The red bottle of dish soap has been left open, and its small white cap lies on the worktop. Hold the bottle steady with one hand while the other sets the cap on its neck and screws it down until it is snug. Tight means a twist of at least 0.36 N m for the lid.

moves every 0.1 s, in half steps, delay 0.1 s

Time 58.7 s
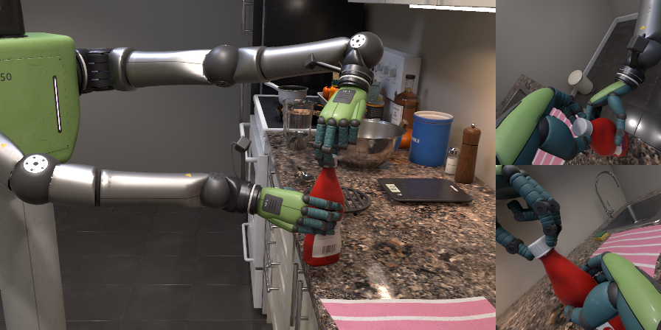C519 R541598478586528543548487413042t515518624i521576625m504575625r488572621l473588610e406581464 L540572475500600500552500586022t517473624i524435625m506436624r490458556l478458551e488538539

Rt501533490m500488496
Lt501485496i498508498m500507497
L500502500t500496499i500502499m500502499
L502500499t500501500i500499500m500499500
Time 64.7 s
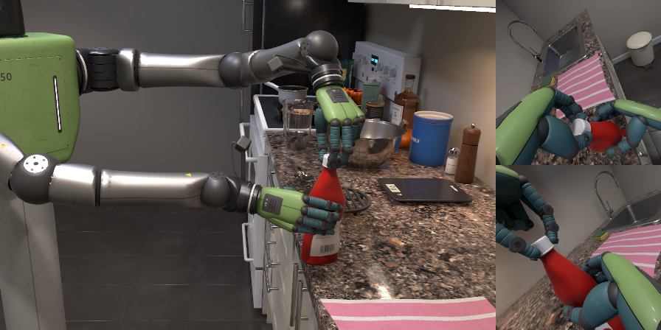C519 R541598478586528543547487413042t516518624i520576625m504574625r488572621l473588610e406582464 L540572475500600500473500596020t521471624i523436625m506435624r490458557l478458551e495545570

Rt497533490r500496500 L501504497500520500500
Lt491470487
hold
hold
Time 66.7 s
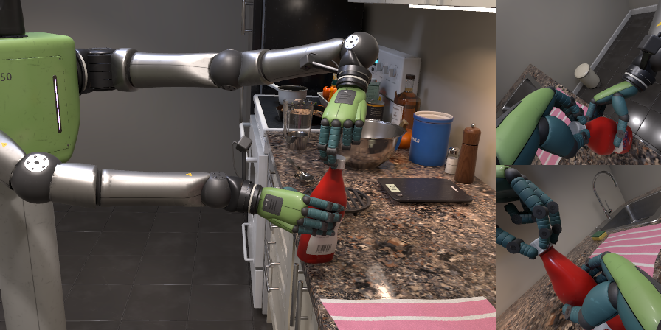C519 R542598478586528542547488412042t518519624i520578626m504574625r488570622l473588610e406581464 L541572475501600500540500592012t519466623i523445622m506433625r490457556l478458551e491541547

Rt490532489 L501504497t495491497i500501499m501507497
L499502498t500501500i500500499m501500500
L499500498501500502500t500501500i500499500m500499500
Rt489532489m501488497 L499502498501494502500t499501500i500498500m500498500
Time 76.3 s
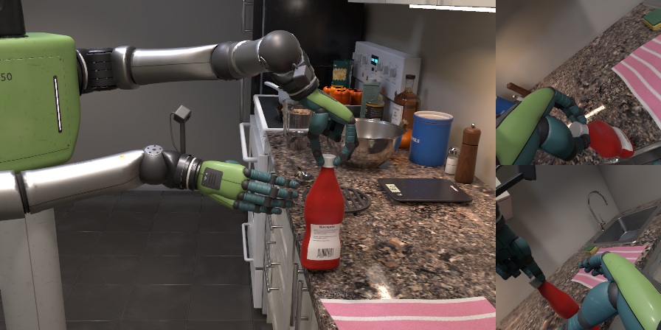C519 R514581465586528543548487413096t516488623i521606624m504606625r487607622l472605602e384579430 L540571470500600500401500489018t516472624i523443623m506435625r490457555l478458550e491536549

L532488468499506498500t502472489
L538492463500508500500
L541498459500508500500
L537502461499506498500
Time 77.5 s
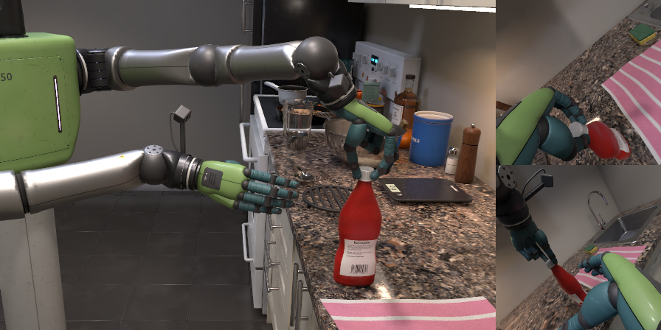C519 R514581465586528543548487413096t516488623i521606624m504606625r487607622l472605602e384579430 L554573456500600500400500497017t515472624i523444623m506435625r490457555l478458550e480536526

hold
L500500500t501479493i499509496m499513494
Lt500493499i500503499m500505499
Lt500501500i500499500m500499500
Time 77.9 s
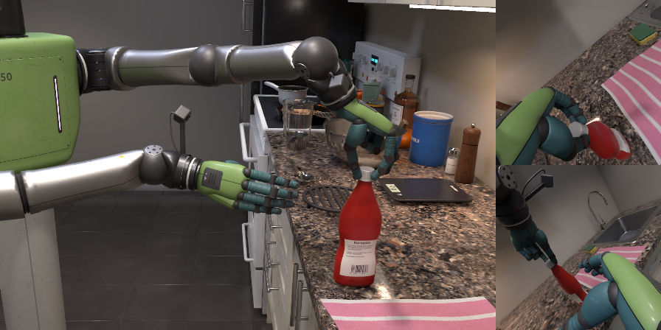C519 R514581465586528543548487413096t516488623i521606624m504606625r487607622l472605602e384579430 L554573456500600500400500497018t515472624i523444623m506435625r490457555l478458550e480536525

Lt500501500i499498500
Lt500501499i499498500m500498500
Lt500501500i500498500m500498500
Lt500504500i500492501m500494500r500501502l500501501
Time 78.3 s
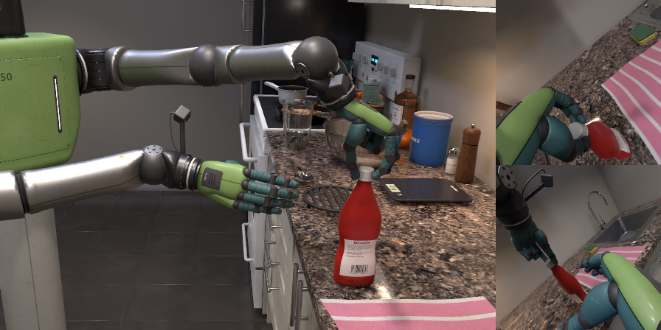C519 R514581465586528543548487413096t516488623i521606624m504606625r487607622l472605602e384579430 L554573456500600500400500497023t515475624i522442623m506433625r490457555l478458550e480536525

Lt500510500i501484502m500489500r500501504l501503503
Lt500516500i501480502m500485500l500502504
Lt500515500i501483501m500488500r500501506l501501506
Lt500507500i500489500l501501505
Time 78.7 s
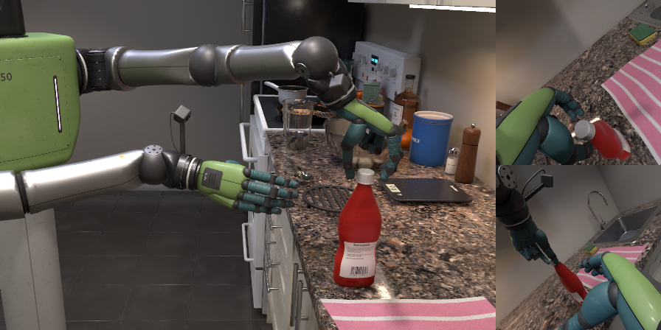C519 R514581465586528543548487413096t516488623i521606624m504606625r487607622l472605602e384579430 L554573456500600500400500497051t515488624i523424626m506420625r490458559l478460554e480536525

Lt500501500r500500504
Li500498500r500500502l500500502
Lr500500502
Ll500500501
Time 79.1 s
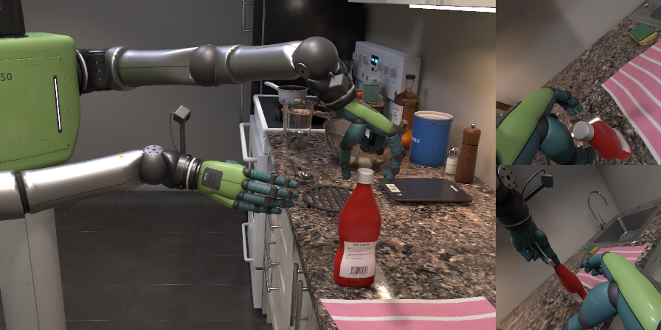C519 R514581465586528543548487413096t516488623i521606624m504606625r487607622l472605602e384579430 L554573456500600500400500497061t515491624i523416625m506416625r490459564l479461558e480536525

hold
Lr500501501
Ll500500501
L500498500
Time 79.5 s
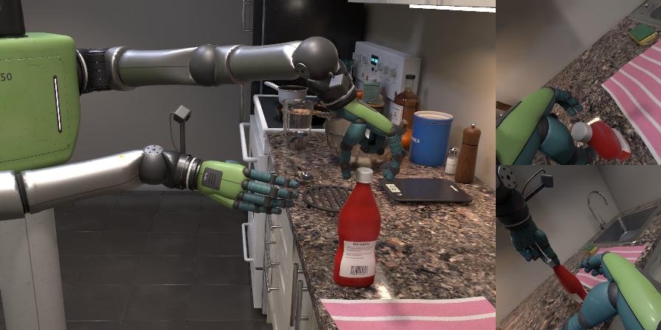C519 R514581465586528543548487413096t516488623i521606624m504606625r487607622l472605602e384579430 L554573456500600500400500497060t515491624i524416625m506416625r490459565l479461559e480536525

L500496500
L498492501
L496480502
L494468507
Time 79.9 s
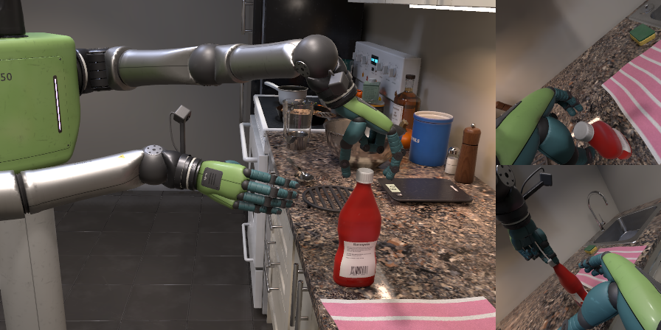C519 R514581465586528543548487413096t516488623i521606624m504606625r487607622l472605602e384579430 L554571456500600500400500497060t515491624i524416625m506416625r490460566l478461560e480536525

L488458517
L482454528e525474550
L472456541
L466464555
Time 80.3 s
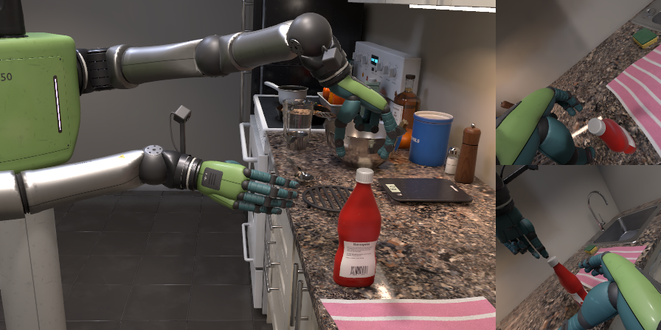C519 R514581465586528543548487413096t516488623i521606624m504606625r487607622l472605602e384579430 L550562460501600500400501497060t515491624i524416625m506416625r490460566l478461560e483532532

L461476564
L458486567
L461496559
L470500551e513500562
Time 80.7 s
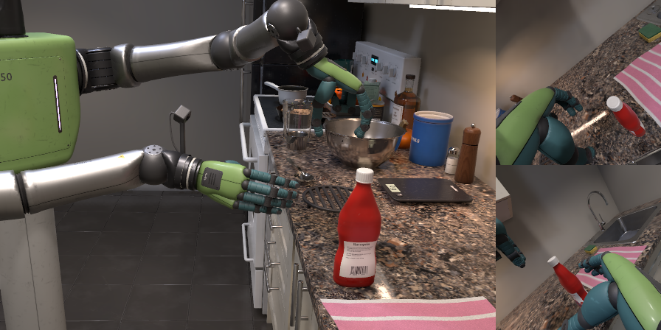C519 R514581465586528543548487413096t516488623i521606624m504606625r487607622l472605602e384579430 L542557474501600500400501497060t515491624i524416625m506416625r490460566l478461560e491531551

L477502537
L484502527
L491502515
hold
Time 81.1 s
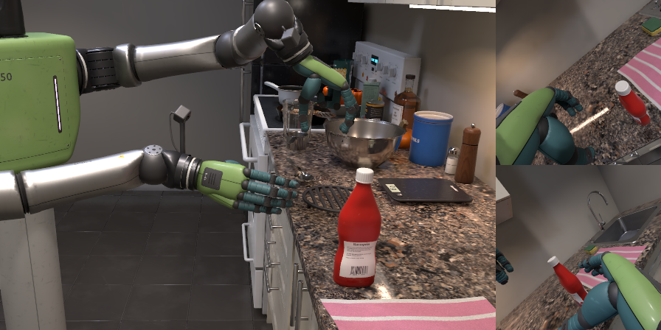C519 R514581465586528543548487413096t516488623i521606624m504606625r487607622l472605602e384579430 L537558481501600500400501497060t515491624i524416625m506416625r490460566l478461560e493531562

hold
hold
hold
hold
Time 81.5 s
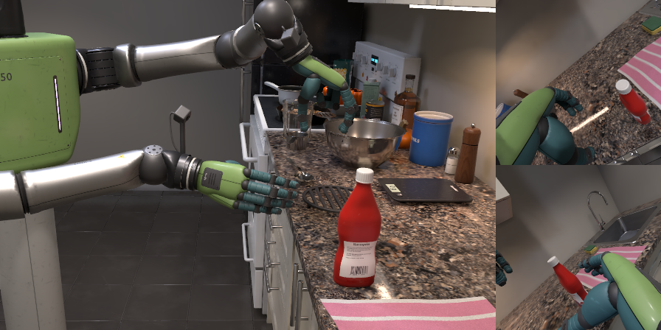C519 R514581465586528543548487413096t516488623i521606624m504606625r487607622l472605602e384579430 L537558482500600500400500497060t515491624i524416625m506416625r490460566l478461560e493531562

hold
hold
hold
hold
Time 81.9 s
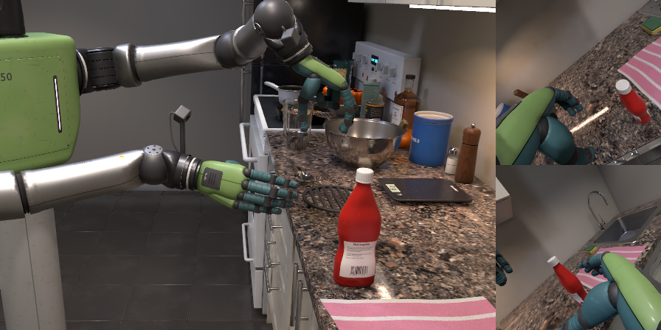C519 R514581465586528543548487413096t516488623i521606624m504606625r487607622l472605602e384579430 L537558482500600500400500497060t515491624i524416625m506416625r490460566l478461560e493531562

done
